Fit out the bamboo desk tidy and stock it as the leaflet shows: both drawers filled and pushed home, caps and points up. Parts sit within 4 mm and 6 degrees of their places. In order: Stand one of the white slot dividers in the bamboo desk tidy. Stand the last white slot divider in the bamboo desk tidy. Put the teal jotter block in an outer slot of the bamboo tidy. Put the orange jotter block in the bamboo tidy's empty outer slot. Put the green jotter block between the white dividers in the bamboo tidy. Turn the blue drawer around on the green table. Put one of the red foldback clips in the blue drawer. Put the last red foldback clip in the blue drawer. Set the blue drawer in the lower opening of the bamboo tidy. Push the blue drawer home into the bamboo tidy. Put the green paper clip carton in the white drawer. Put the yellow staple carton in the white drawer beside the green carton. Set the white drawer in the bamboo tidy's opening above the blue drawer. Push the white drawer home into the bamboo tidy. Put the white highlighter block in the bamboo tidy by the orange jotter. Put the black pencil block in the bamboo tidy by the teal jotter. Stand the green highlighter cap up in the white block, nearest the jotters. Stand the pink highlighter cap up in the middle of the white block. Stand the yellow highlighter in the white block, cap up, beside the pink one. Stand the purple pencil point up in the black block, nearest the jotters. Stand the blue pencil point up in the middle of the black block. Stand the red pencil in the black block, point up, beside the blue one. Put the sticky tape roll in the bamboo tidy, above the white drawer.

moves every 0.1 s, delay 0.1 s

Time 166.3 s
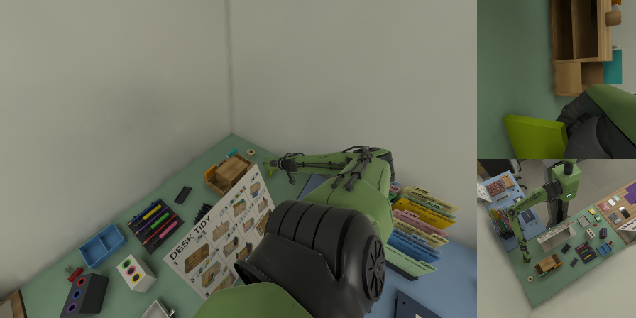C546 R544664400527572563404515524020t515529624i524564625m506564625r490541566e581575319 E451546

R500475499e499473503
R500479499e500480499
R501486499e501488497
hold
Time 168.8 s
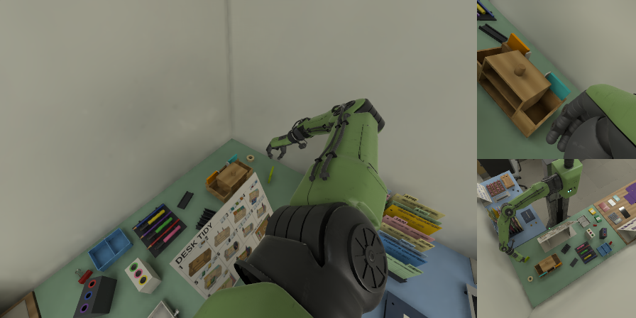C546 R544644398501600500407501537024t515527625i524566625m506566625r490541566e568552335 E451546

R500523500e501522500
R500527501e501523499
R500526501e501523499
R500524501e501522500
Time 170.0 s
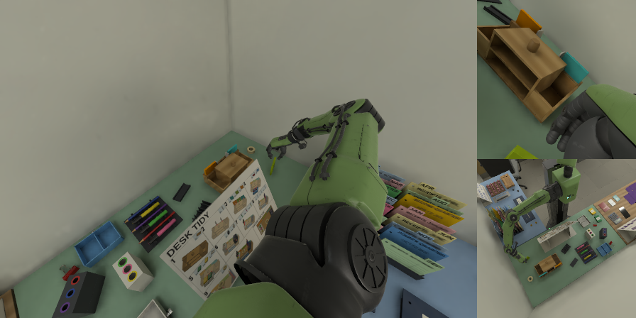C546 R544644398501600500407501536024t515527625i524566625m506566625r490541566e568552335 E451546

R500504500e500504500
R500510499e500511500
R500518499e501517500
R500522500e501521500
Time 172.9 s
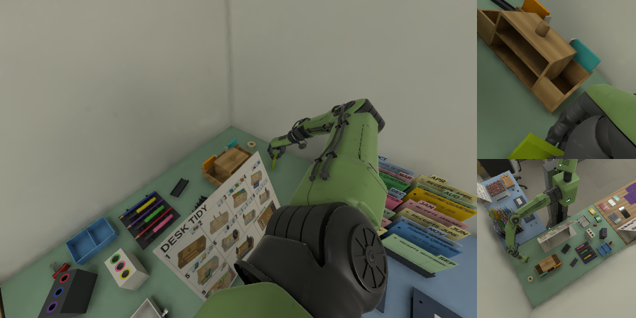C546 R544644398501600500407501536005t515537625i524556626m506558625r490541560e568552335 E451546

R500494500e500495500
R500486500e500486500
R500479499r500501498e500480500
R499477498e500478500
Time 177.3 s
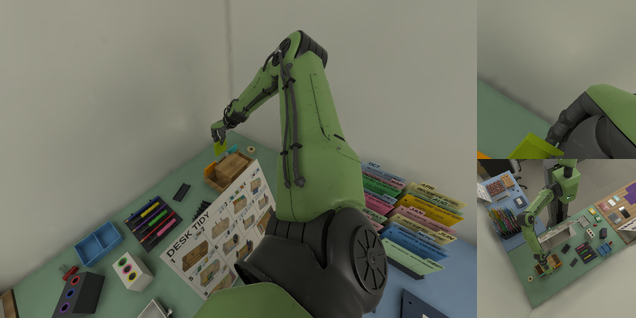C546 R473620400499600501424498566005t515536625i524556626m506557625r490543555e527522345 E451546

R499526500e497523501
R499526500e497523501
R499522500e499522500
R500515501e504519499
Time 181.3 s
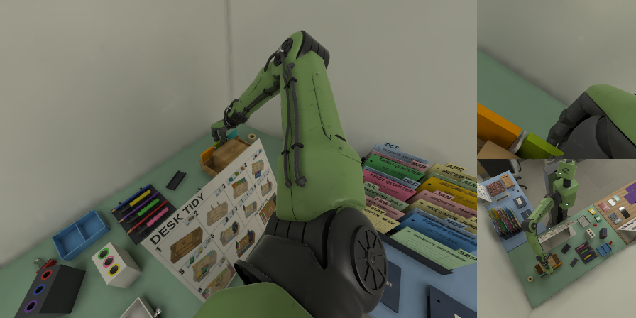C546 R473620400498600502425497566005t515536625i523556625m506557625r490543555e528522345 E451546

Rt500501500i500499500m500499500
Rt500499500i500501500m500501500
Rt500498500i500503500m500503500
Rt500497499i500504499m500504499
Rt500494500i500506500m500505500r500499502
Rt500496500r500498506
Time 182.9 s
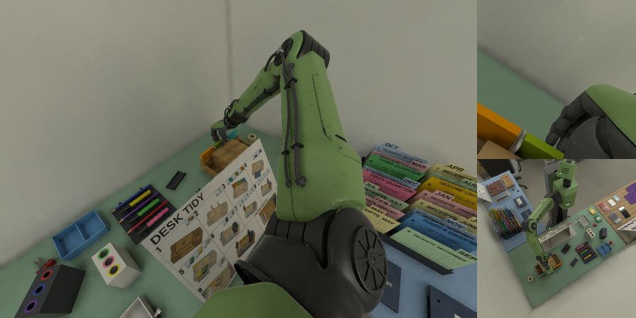C546 R473620400497600502425497566018t515530625i523563626m507563625r490540566e528522345 E451546

R500479499e500479500
R500482499e501482500
R500489499e500489500
hold
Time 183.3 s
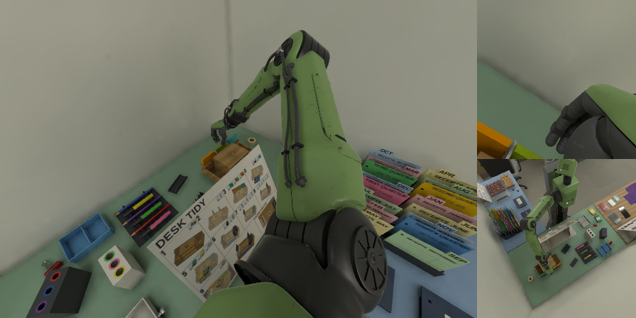C546 R473620400498600502425497566018t515530625i523563626m507563625r490540566e528522345 E451546

hold
hold
hold
hold
Rt500492502i501511501m500504501r500500501
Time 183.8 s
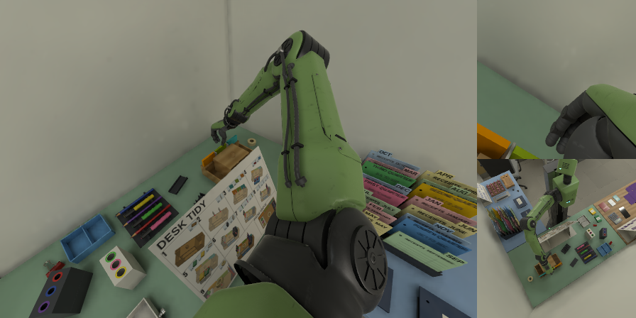C546 R473620400498600502425497566018t515530625i523563626m507563625r490540566e528522345 E451546

Rt498471501i501533498m500522500r499502515
Rt498453494i499549491m499546494r497525542
Rt500445483i498550484m498557485r496561546
Rt501461482i497532485r497587521
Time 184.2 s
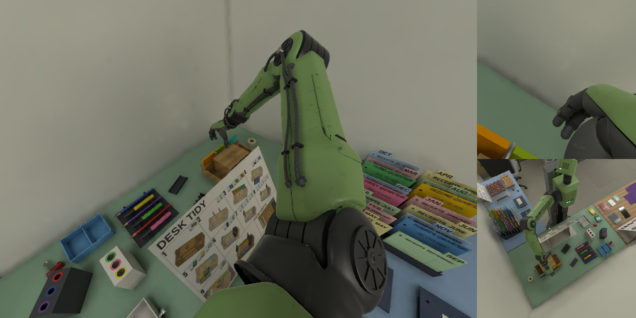C546 R473620400498600502425497566088t513496624i524602622m506595624r488549596e528522345 E451546

Rt501478486i498519488m498520490r500568498
Rt501492492m499510493
Rr501510494
R502500500500499500500t500503503i500497503m500499502r500498502
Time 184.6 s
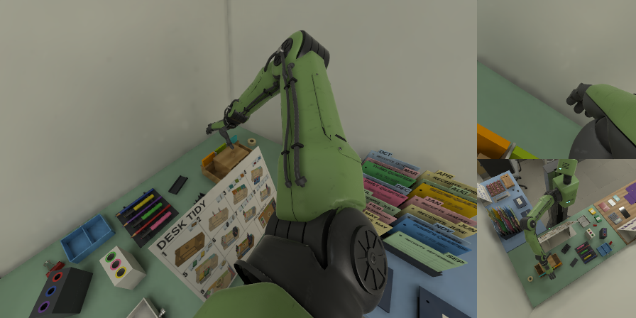C546 R473620400498600502425497566096t515465608i521628608m504627611r487628606e528522345 E451546

R510501502499496499500t500503502i500499501m500498502
R520503504498493498500t500510507i500495503m500495503
R533505506497488497500t500502502i500499501m500499500
R543507506496484497500t500507504i500495503m500497501
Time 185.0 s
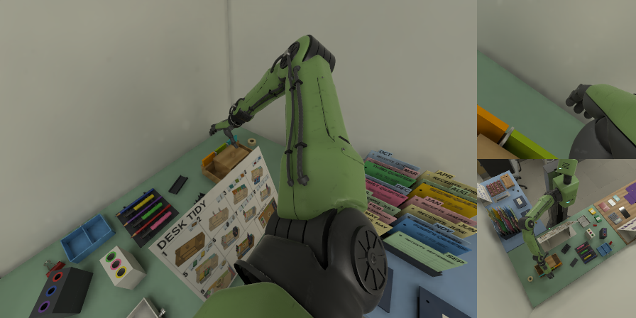C546 R479621401500600500420500560096t515470611i521626610m504626612r487626608e532524345 E451546

R547506504496483499500t500497499i500500501m500500501
R547506500497483500500t500502501i500499501m500499501
R547505497498483501500t500509505i500496502m500497501
R546504495498483502500t500497499i500501500m500501500
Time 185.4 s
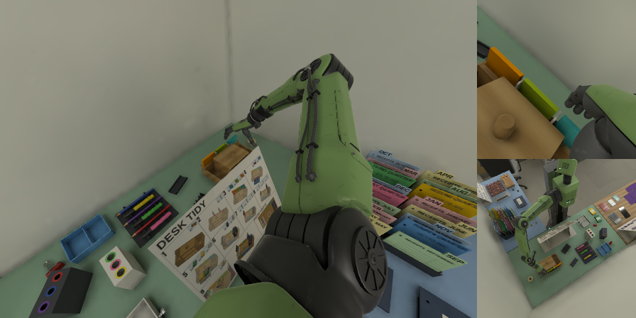C546 R500624402502600495407503537096t515471613i521624611m504625613r487626608e544532344 E451546

R536503495498487502500i500501500m500501500
R523502496499492502500i500503499
R510501497
Rt500499499
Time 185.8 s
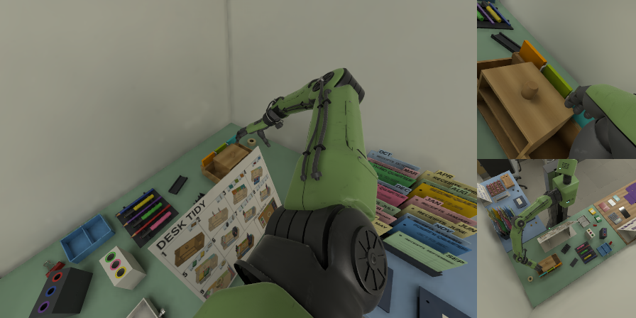C546 R514625400499600493402500521096t515469612i521625612m504625613r487626608e553538343 E451546

hold
hold
B499500500
B492500500
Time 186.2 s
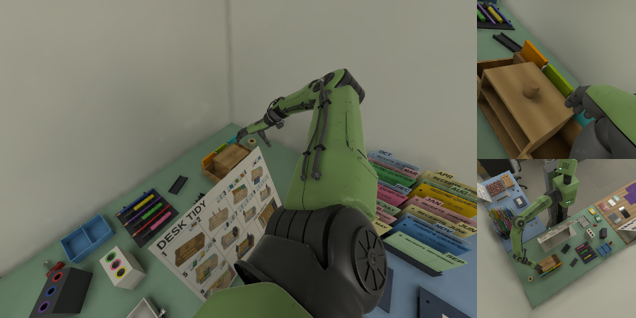C546 R514625399499600493402500520096t515468611i521625612m504625613r487626608e553538342 E451546

B482500500
B478500500
R503498498 B484500500
B494500503
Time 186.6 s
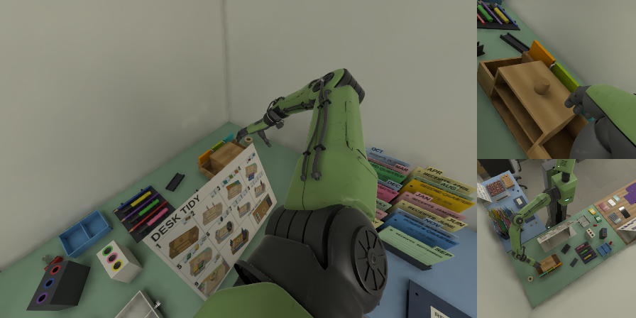C546 R514625400499600493402500521096t515468611i521625612m504625613r487626608e551538344 E451546

B500500509
B501500518
B501500528
R500498498 B500500536
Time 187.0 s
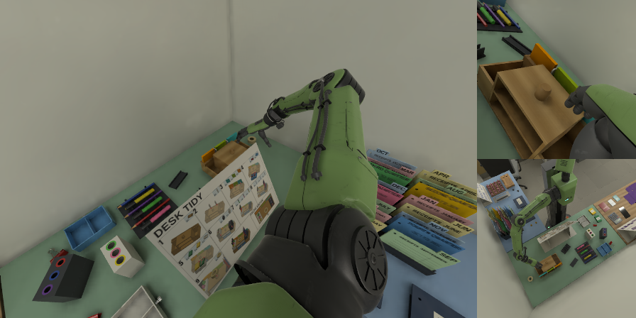C546 R514626399499600493402501521096t515468611i521625612m504625613r487626608e555538341 E451546

R498499499500499500500 B500500543
B500500551
B500500558
B500500564
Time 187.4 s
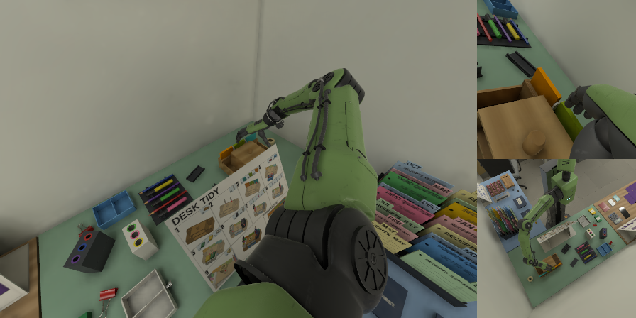C546 R514625399499600493402500520096t515468611i521625612m504625613r487626608e556538341 E451546

R499499499 B500500569
B500500573
B500500577
B500500579
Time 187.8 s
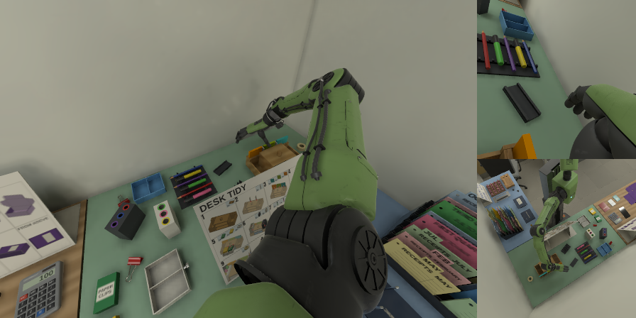C546 R513625399499600493402500520096t515468611i521625612m504625613r487626608e553538343 E451546

B500500581
B500500581
B500500580
B500500578
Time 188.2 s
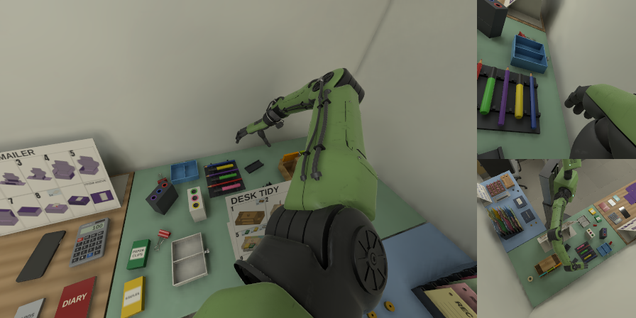C546 R513625399499600493402501520096t515468611i521625612m504625613r487626608e556538341 E451546

B500500576
B500500572
B500500567
B500500562
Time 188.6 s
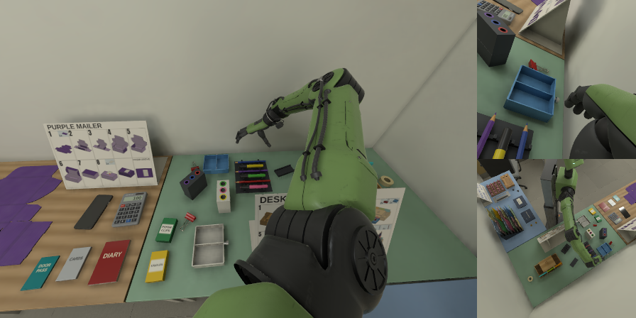C546 R513625399499600493402501520096t515468611i521625612m504625613r487626608e553538343 E451546

B500500556
B500500548
R501500500 B500500541
B500500533
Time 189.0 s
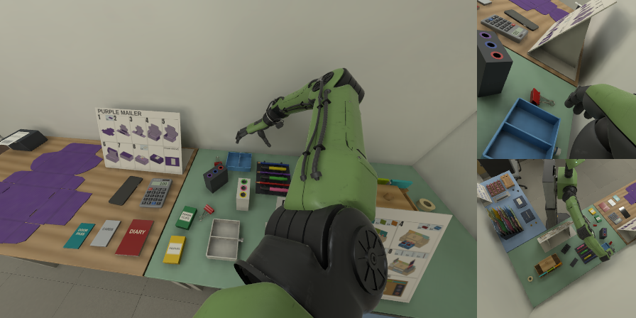C546 R513625399499600493402501520096t515468611i521625612m504625613r487626608e553538343 E451546

R501500500 B500500524
B500500515
R502500500
hold
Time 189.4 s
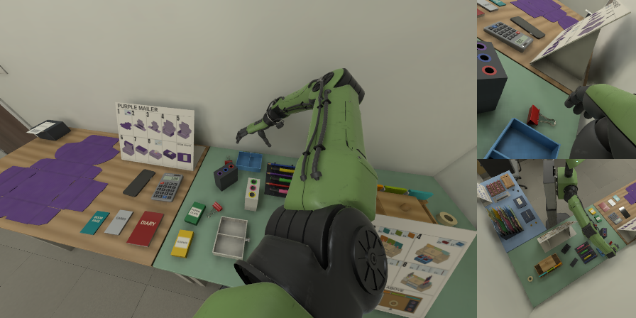C546 R514625399499600493402501520096t515468611i521625612m504625613r487626608e553538342 E451546

hold
hold
hold
R492497500501499500500
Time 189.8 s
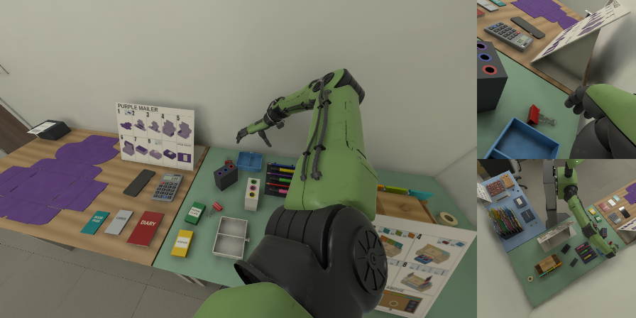C546 R514625399499600493402501520096t515468611i521625612m504625613r487626608e553538343 E451546

R487495500
R490496500
hold
hold
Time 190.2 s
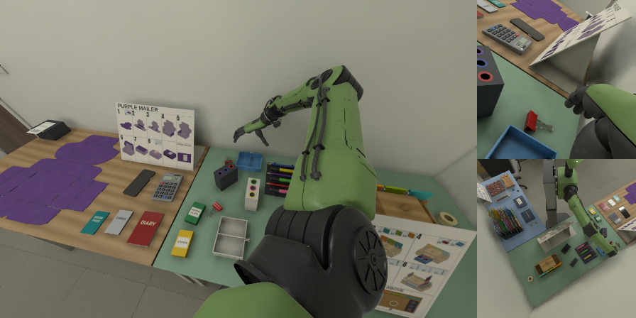C546 R511624400499600494402501519096t515468611i521625612m504625613r487626608e552537343 E451546

hold
R500502499
R499508499e500507500
R499515500e499516500
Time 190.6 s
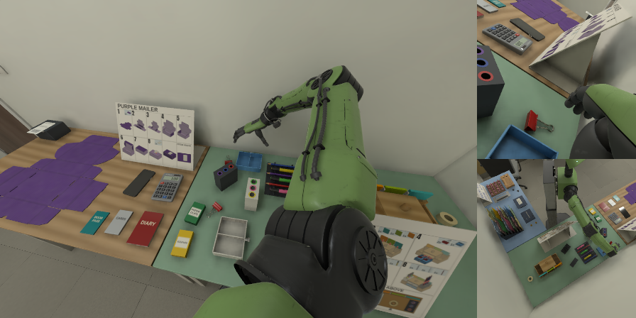C546 R510624399499600494402500519096t515468611i521625612m504625613r487626608e552537343 E451546

R500522501e499521500
R500526501e500523500
R500528500e500523500
R500525501500499500500e500522500
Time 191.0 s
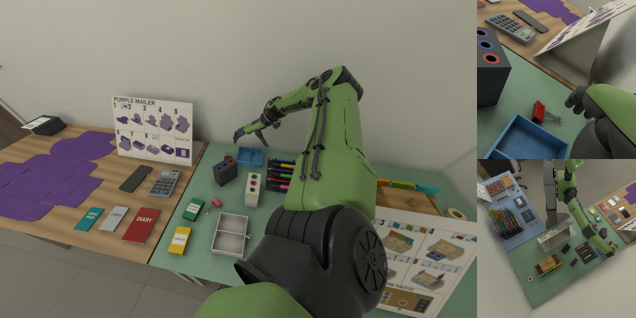C546 R510625399500600494402501519096t515468611i521625612m504625613r487626608e552536343 E451546

R499522501e500521500
R499522501e500521500
R499523501e500522500
R500520501e500521500
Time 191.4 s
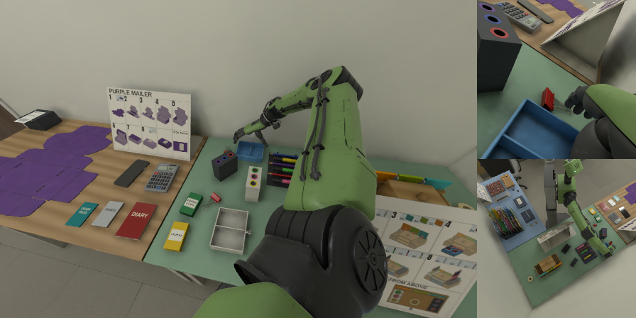C546 R510625399500600495402501519096t515468611i521625612m504625613r487626608e551536343 E451546

R500514501e500518500
hold
R499501500
hold
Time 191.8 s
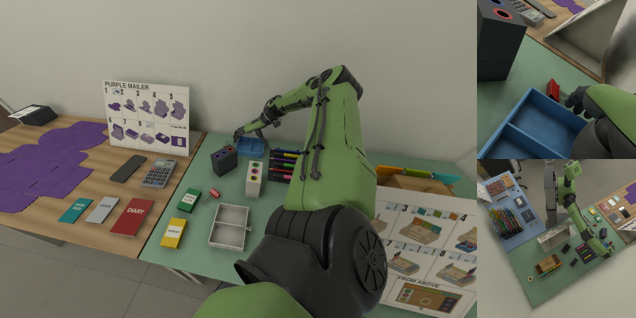C546 R510624400499600494402501518096t515468611i521625612m504625613r487626608e551537343 E451546

hold
hold
Rt500503502i500496503m500497503r500498502
Rt500506504i500494504m500495504r500497503
Ri500494504m500495504r500496503
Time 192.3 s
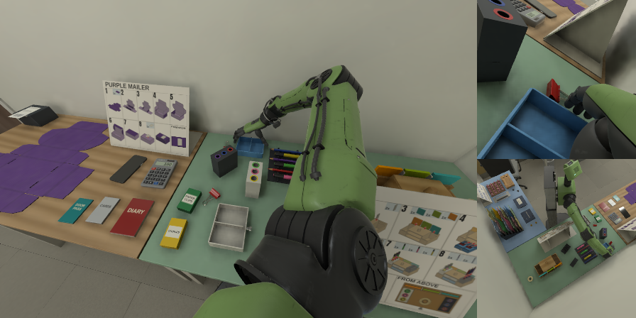C546 R510624399500600494402501518096t515469612i521623613m504624614r487625609e551537343 E451546

R500500500t500499499i500495504m500494504r500496504
Ri500498502m500495504r500496503
Ri500501499m500495503r500496503
Rm500494503r500495504
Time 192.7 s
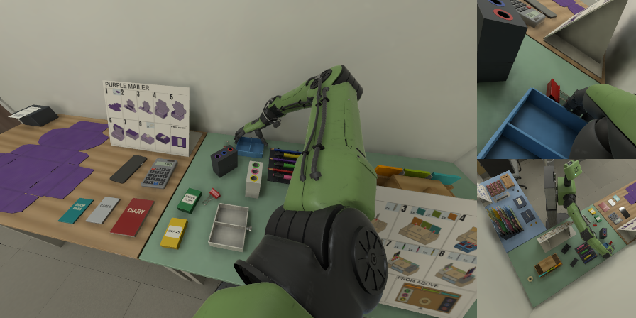C546 R510624399500600494402501518096t515469612i521619617m504617619r487620614e551537343 E451546

Rt500499499i500499500m500499500r500495504
Rt500506503i500494503m500497500r500494504
Rt500514508i500489506m500496501
Rt500519510i500487506m500493502r500495502
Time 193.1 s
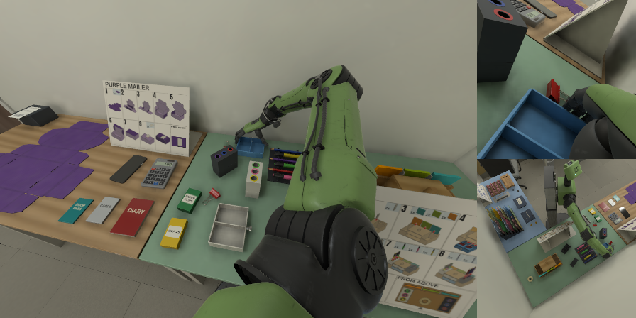C546 R510624399500600494402501518096t515469611i521618616m504615620r487615617e551537343 E451546

Rm500493502r500494502
Rt499518508i499487505m500490503
Ri499485505m500489503r501493502
Rt497516506m500488503
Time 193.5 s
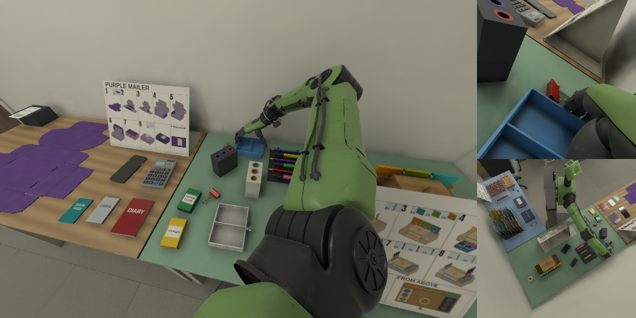C546 R510624400500600494402501518096t517474616i521616618m504615621r487615618e551537343 E451546

hold
R500500500
R500497500t496515505i500485506e501497500
R500493500e502492500
R500488500t494514505m501488503e502488500
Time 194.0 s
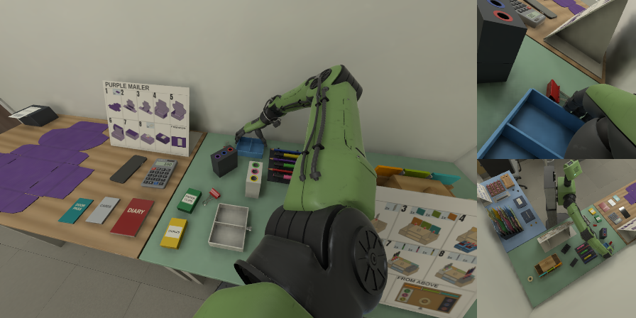C546 R510624399500600494402501518096t517475616i521616618m504615621r487615617e551537343 E451546

R500484499e501485500
R500481499t494512504i500483506r501492503e501481500
R499479499e500479500
R499476500e500478500
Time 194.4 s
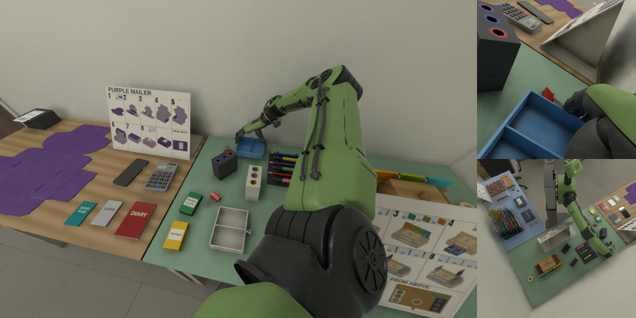C546 R510624399499600494402501518096t516474616i521616618m504615621r487615617e551535343 E451546

R500473500e499477500
R500472499t495511503r501491503e500477500
R500475499e500478500
R500476499e500478500
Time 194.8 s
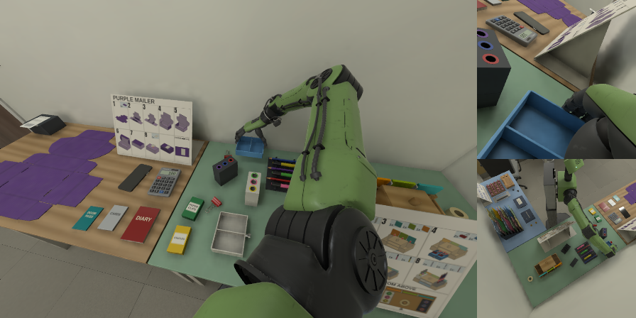C546 R510623400499600494402500518096t516475616i521616618m504615621r487615617e551536343 E451546

R500477499e500479500
R500476499t494510503m501486503r501490503e500478500
R500477498e500478500
R500477499e500478500
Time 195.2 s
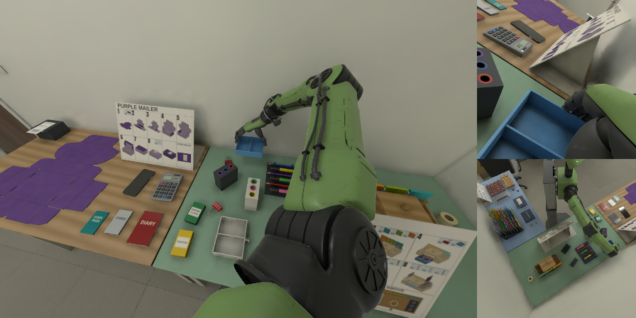C546 R510623400499600494402500518096t517475617i521616618m504615621r488615617e551536343 E451546

R501477499e500478500
R501477499e500478500
R500476498e500478500
R500476498e500478500
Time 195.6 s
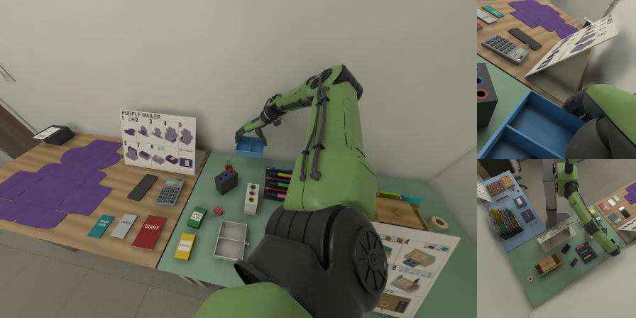C546 R510623400499600494402500518096t516475617i521616618m504615621r488615617e551536343 E451546

R500476499r501489504e500478500
R500477499e500478500
R500477499e500478500
R500476498e500478500
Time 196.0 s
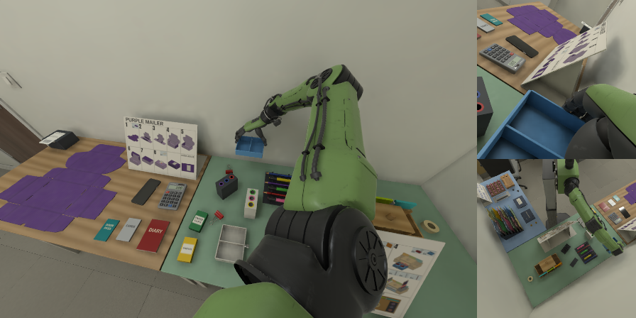C546 R510623400499600494402500518096t516475617i521616618m504615621r488615618e551536343 E451546

R500476499i500482506m502486503r501487504e500478500
R500476499e500478500
R500476499e500478500
R500477498e500478500
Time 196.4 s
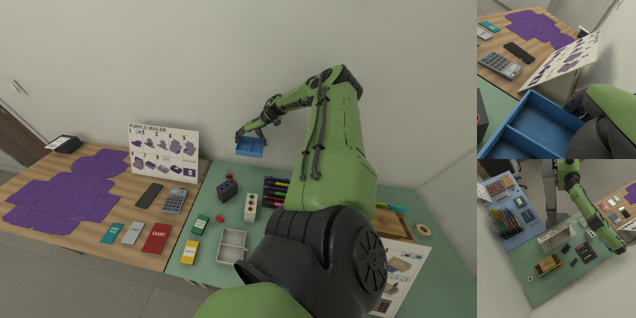C546 R510623400499600494402500518096t517475617i522616618m505615621r488615618e551536343 E451546

R500477498e500478500
R500476499e500478500
R500477499e500478500
R500477499e500478500
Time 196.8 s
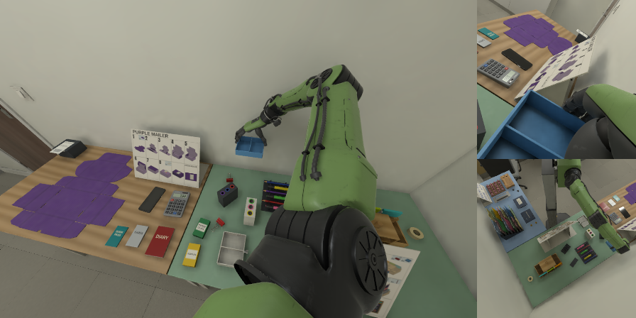C546 R510623400499600494402500518096t516475617i522616618m505615621r488615618e551536343 E451546

R500477499e500478500
R500476499e500478500
R500476499e500478500
R500476499e500478500
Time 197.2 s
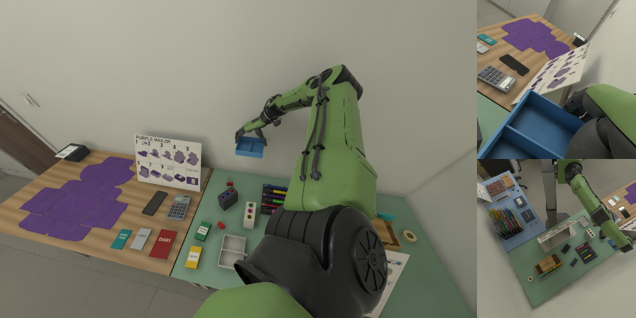C546 R510623400499600494402500518096t516475617i522616618m505615621r488615618e551536343 E451546

R500476498e500478500
R500477498e500478500
R500480499e500479500
R500483499e501480500
